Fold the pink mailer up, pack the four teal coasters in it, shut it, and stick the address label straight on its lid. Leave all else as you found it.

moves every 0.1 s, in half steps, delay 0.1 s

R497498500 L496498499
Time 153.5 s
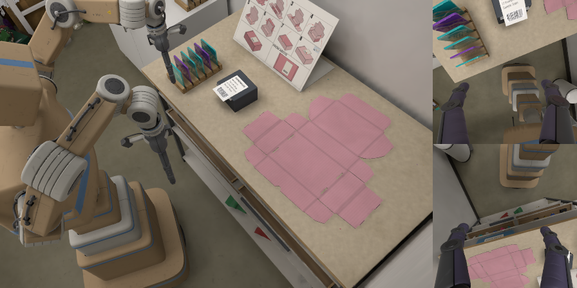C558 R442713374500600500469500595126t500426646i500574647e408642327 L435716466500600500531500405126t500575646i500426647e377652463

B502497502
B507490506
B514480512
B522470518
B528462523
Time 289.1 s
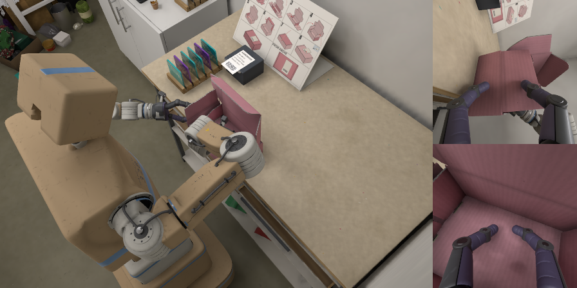C558 R485775427535575556585500447024t500480646i500521646e497692359 L450760448600504494503400494056t500537646i500464646e336737478

Rt500490502
L503498497501502501500
Rt500490503 L511496494510506509500
L519492490522510517500
L522490490527512521500
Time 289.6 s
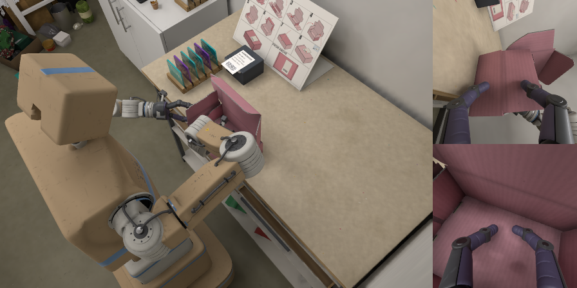C558 R485775427535575555585499447024t500480645i500520646e497692360 L452760447599509491508401489056t500536646i500464646e336736479

L524492492527512524500
Ri500516505 L525492493527512524500
L525492493527512524500
L528496493525510526500
L529498494525510526500
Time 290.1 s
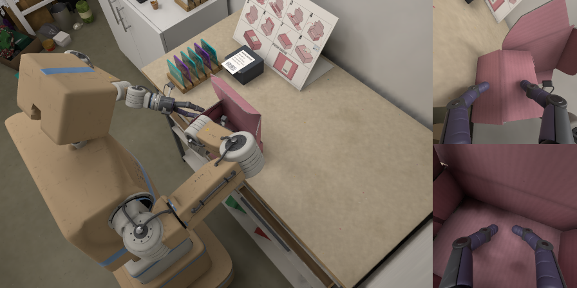C558 R485775427535575555585499447024t500480646i500520647e497692360 L457759446594531486525410464055t500536646i500464646e343729485

L529500494528508525500t500501501
L528502498530506527500i500501500
Rt500491503i500517504 L527506500528504525500
L524508500530502524500t500499500
L523510499531502522500t500495499i500506499e594456501
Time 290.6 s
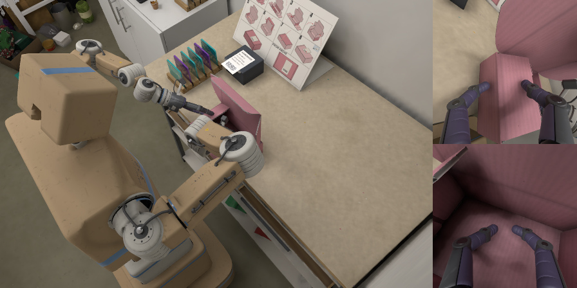C558 R485775427535575555585499447024t500480646i500520647e496692360 L464760446584553492540429442056t500538647i500465646e360721489

L520508499529500521500t500491498i500511498
L513506501519500515500t500489498i500513498
Lt500501500i500496501
L501502499501500501500i500493502
L501502496t500505501i500492501
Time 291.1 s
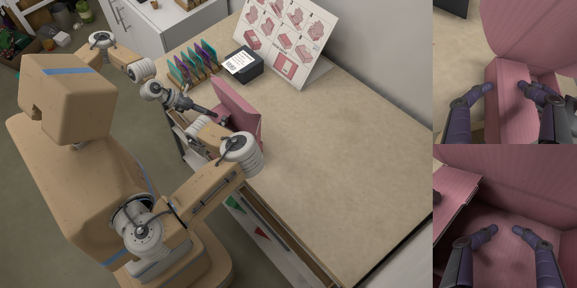C558 R485775427535575555585500447024t500480646i500520647e496692360 L467762447578563501546444431046t500532645i500470646e376713489

Lt500503501i500497500
L501502496503500503500
Ri500517503 L505510494513500509500i500501500
L511518494525502517500
L513522498529502518500t500494499i500508499
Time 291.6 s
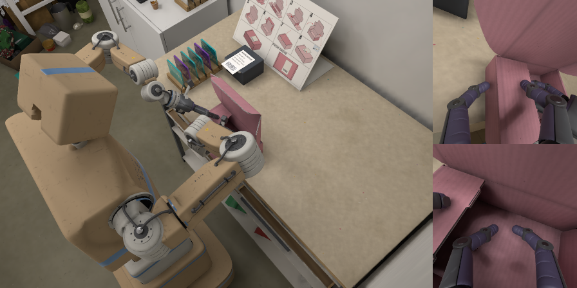C558 R485775427535575555585500447024t500480646i500521647e496692360 L467763446575566505548450428055t500536646i500465647e379712488

L511524502528502517500t500493499i500509499
L507520507522504514500t500493499i500508499
L505516507516504512500t500493499i500507499
L505514507515502511500t500493499i500507499
Ri500516504 L505514507516502512500
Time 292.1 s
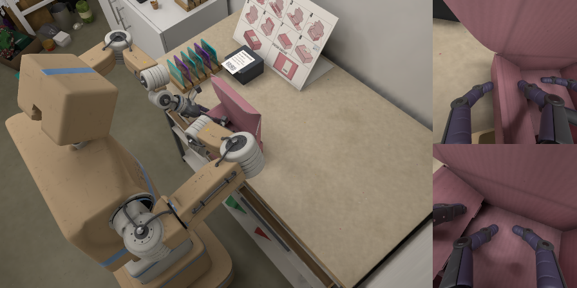C558 R485775427535575556585500447024t500480646i500521646e497692360 L469769448567573516550472418040t500530645i500473645e394708482

L506512505518502513500t500493499i500506499e541480475
Rt500490502 L505510507515502513500t500493499i500507499e538466475
L503508505512502511500t500493499i500508499e529470483
Ri500516504 L502506507509504508500t500493499i500509498e515478489
L507508507512508505500t500492499i500510498
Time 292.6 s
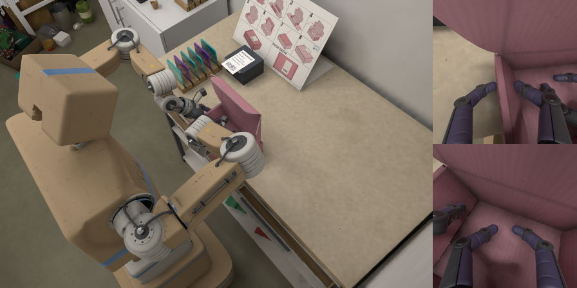C558 R485775427535575556585500447024t500480645i500520646e497692360 L470771450560576524550487415027t500523644i500480645e402703477

L515510508514512502500t500492498i500511497
L519512509516516501500t500493499i500509498
Rt500491503 L519512509516514501500t500492498i500511497
L515508508510508501500t500490497i500515496
L507506507t500488496i500516495
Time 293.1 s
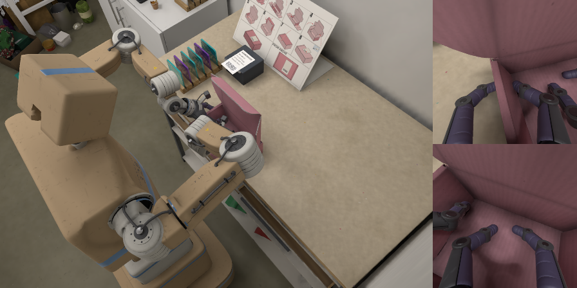C558 R485775427535575556585499447025t500479645i500521647e496692360 L473773452561574527542499409023t500521645i500481644e403702476

Li500517495
L502506507t500487496i500518494
Rt500492503 L500506508t500486495i500519494
L500506508
L500506508t500484494i500519493
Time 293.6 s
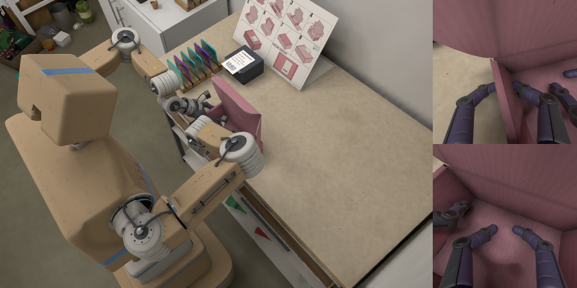C558 R485775428535575556585500447025t500480646i500521647e496692360 L472773452561574527541499409021t500521645i500483644e403702477

L499506510t500483493i500520492
Rt500492502 Lt500481493i500521492
hold
Lt500479492i500521491
Lt500478491i500522490
Lt500477491i500523490
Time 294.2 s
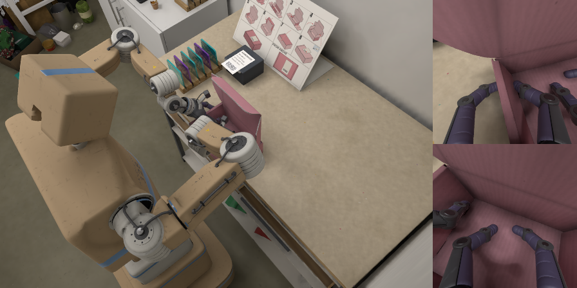C558 R485775427535575556585500447025t500479646i500521647e497692360 L472773453561574527541499409020t500522645i500485644e402702477

Li500524489
hold
Rt500493502
Ri500515503 L502504507
L502502507
L502498507
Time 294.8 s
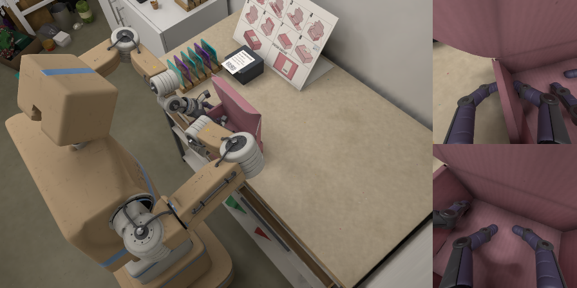C558 R485775428535575556585500447025t500479646i500521647e496692360 L472773453561574527541499409020t500522645i500485644e402702477

L502494507
L502492507t500476490i500524489
Ri500515504
Lt500478490i500526487
Ri500514504 L501490499
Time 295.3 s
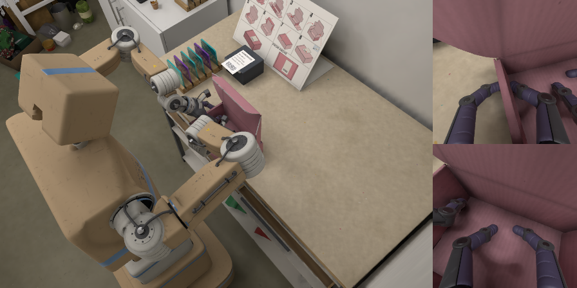C558 R486775428535575556585500447026t500479646i500522646e497692360 L472773454560575527541500409009t500514643i500488643e402701477

Lt500484493i500525487
Ri500513504
Li500527486
Rt500494502 L501492499500502497500t500483492
Ri500512504 L504498498504502490500i500528484
L506504500506502484500
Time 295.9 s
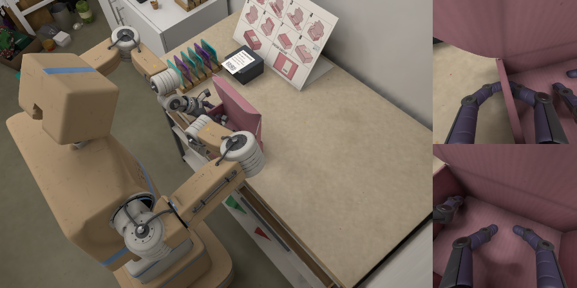C558 R486775428535575556585500447026t500479646i500522647e496692360 L472773454561574527541500409004t500510643i500490644e402701478

L507508501509502481500
L509512502509502481500
Ri500511503 L509516502507502480500
Ri500510503 L507518504506502481500t500487494i500521490
Ri500509502 L506516503505502488500t500495498i500508498
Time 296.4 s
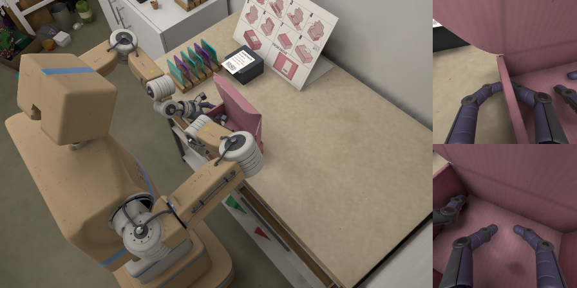C558 R486775428536575556585499447028t500479646i500523648e496692360 L473774455572561531539500408003t500510643i500490643e398706480

Lt500501500i500499501
Rt500495501i500508502 Lt500503500i500497501
L503512503t500505500i500496500
Rt500496501i500508502 Li500498500
Ri500507502 Lt500502500
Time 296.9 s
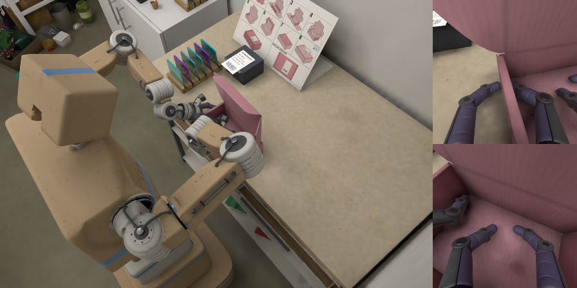C558 R486775428536575556585499447028t500478646i500522647e496692360 L474775455574559532541498409011t500513643i500486644e397707481

hold
Rt500497501 L499508501t500501501i500498501
Ri500506502 L499512501t500503501i500496501
Rt500498501 L499516501507506495500t500504502i500496502
L499520501508506494500t500504502i500496502
Ri500505502 L496524502511504494500t500503501i500497501
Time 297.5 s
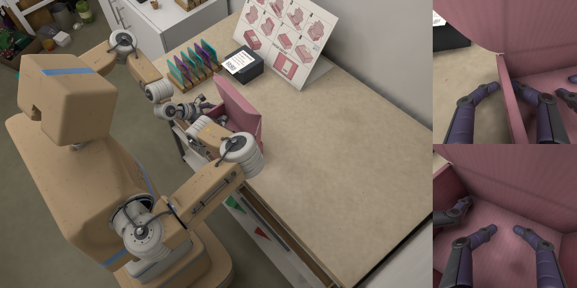C558 R486775428536575556585499447028t500478646i500522647e496692360 L475775455576557531541497409021t500519645i500482646e397707481

L495524503
Rt500498502i500504502 L495524503t500501500
R500500503500500500500t500500501 L499500504500500500500
Li500494503
Li500493503
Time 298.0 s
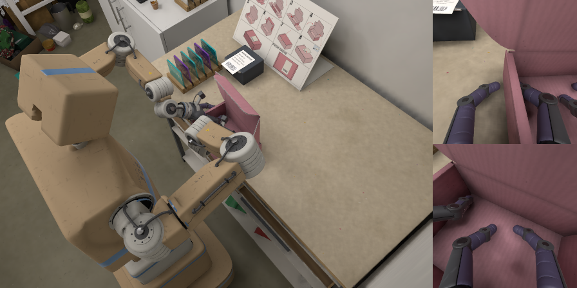C558 R486775428535574557585500447030t500477647i500524648e497692360 L474776457573560532548488413021t500522646i500484644e393710482

Rt500501500i500502500 Li500492503
Ri500501500 Li500492503
Rt500501500i500500499
Ri500499500 Li500492503
Rt500501499i500498499
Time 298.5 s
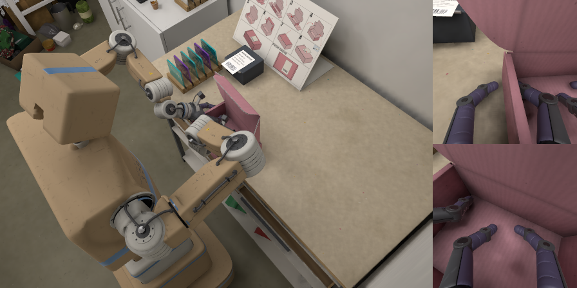C558 R486775428535575556585499447030t500478647i500524648e496691360 L474776456575558532546488412024t500521646i500481646e394709482

Ri500497499 L498504496
Rt500501499i500496499 L497506495504504501500i500492502
R500500497 L497508495507506501500
L497510495510506501500
Rt500501500i500498500 L495512493511506499500
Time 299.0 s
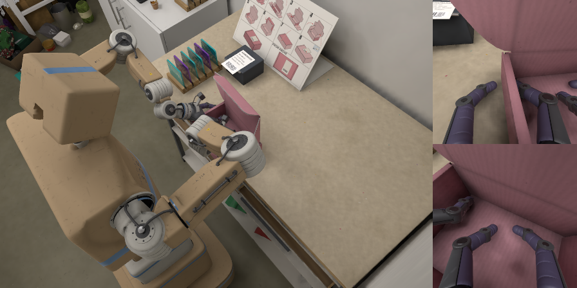C558 R486775428535575556585500447026t500479646i500521647e496692360 L475775456575558531544491411027t500521646i500478647e395708482

L494514492510508498500
L495516490513508498500i500497501
L494518489517508496500
Ri500499499 L491520489517510496500i500499500
L491520489i500503499
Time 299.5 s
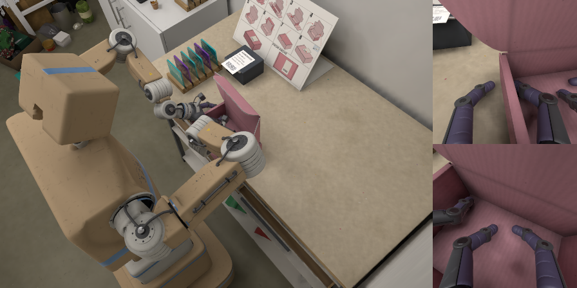C558 R486775428535575556585500447024t500479646i500520647e497692360 L475775456576557531541494409031t500521646i500474648e395707482

R499498499 L500498500500500500500t500501500i500503499
L501498499503504500500
R500502506i500502501 Li500494503
Ri500502501 Li500489505
Rt500498501 L501498487507506495500i500495502
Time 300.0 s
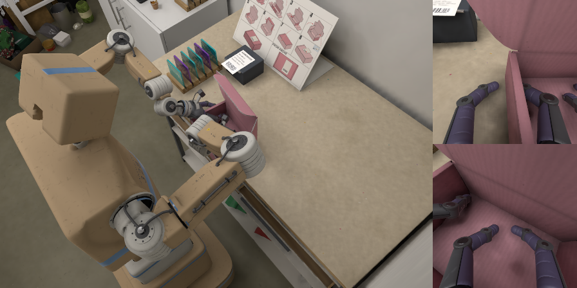C558 R486775429535575556585500447022t500481646i500519646e497692359 L474776459574559531545490411024t500523646i500482645e393708483

Li500494502
Rt500499500 L498498490
L498496493501502499500t500502500i500494501
L498490487506504503500i500494500
L498482485509506505500i500495500e504510496
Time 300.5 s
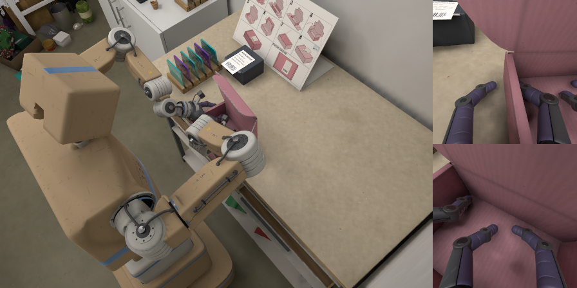C558 R486775428535575556585500447024t500479646i500520646e497691360 L474775457575558531543491410031t500523646i500476647e394706482

L498478482509508508500i500500499e505512494
L498480485508508510500i500502499e508508494
Rt500498501 L491484486496498510500i500503500
L484490488484488509500
L478490488478484510500
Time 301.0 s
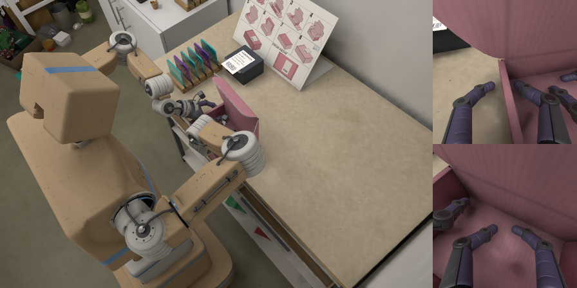C558 R486775428535575556585500447024t500479646i500520646e497691360 L473771454572563529541496409033t500524646i500475647e395709481

L480492490478486510500
hold
L494496497497496503500
hold
hold
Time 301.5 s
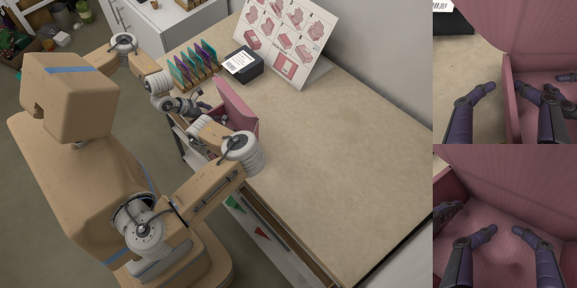C558 R486775428535575556585500447024t500479646i500520646e497691360 L470771452567570527548487413032t500524646i500476647e397709480

L500498497
hold
R498498496
R500498494
hold
hold
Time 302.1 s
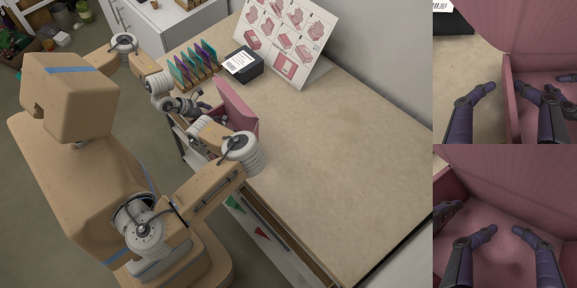C558 R486775428535575556585500447024t500479646i500520646e497691359 L470771452567570527548488413032t500524646i500476647e398709479

L496490496i500502500
R497500495500504500500 L485454489499500499500t500498500i500504499e515448498
R494504492500508500500 L474418487494502497500t500493498i500511497e510398504
R494508489499508501500 L463424494481510494500t500498500i500503499e439426547
R492512488497508500500 L456448501463520488500t500493498i500511497e344498583
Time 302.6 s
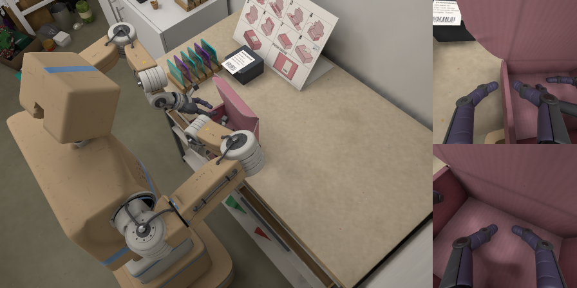C558 R486775427537575555583500444024t500479646i500520646e496692360 L467760451568569523546484413021t500520645i500483645e399699479

R491516489496508502500t500501500 L457466512454526483500t500498501i500500501
R489518488495508503500 L462470522451528480500t500498501i500501502
L473466527449522479500t500498501i500500502
Ri500501501 L485468529445512483500t500496501i500503501
L495470530443498495500t500496500i500504500
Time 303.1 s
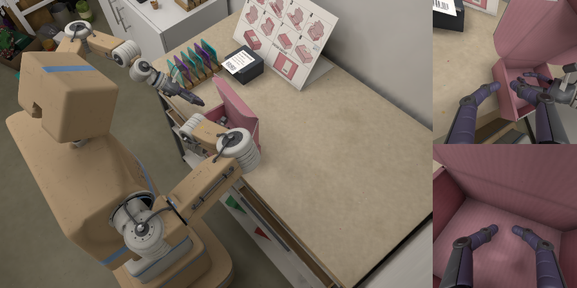C558 R485775426540575553579501439023t500480646i500520646e494692362 L457752454578560482525444421014t500516646i500486646e357704493

L503474535441488503500t500496500i500505500
R495520490494500500500t500499501 L509478538438482509500t500495500i500505500
L516484542440480510500t500495500i500505500
Ri500502502 L538492550445484513500t500495500i500505500
Rt500498501 L562500553455488514500t500495500i500504500
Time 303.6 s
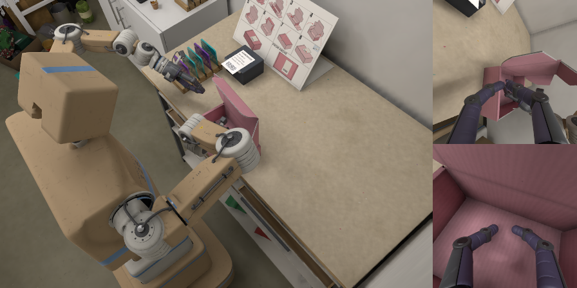C558 R485775426540575553579500439023t500480646i500520646e494693363 L459747464580548463536413465000t500509646i500492647e348706493

L566506538475494510500t500495498i500508497
Ri500502502 L556508515t500487494i500520490
Rt500498501i500503502 L546506493t500492496i500513494
L534504477501498499500t500497499i500506498
R495520490 L508500467t500498499i500505498
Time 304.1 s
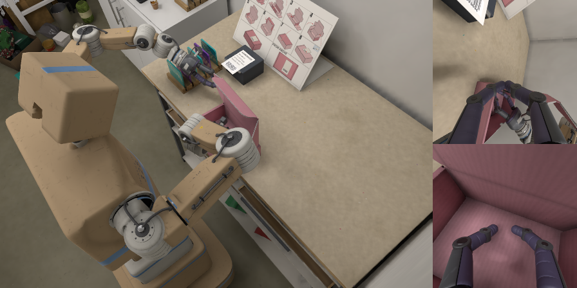C558 R485775426541575553579500439023t500480646i500519646e493693363 L474749470578546458542411481000t500506646i500495647e363708492

Ri500504502 L484498464i500505498
Rt500498502 L468498463
L465500464
Rt500497502i500504502 L471500460t500491495i500514492
Ri500504502 L479500454500498500500t500484491i500524486
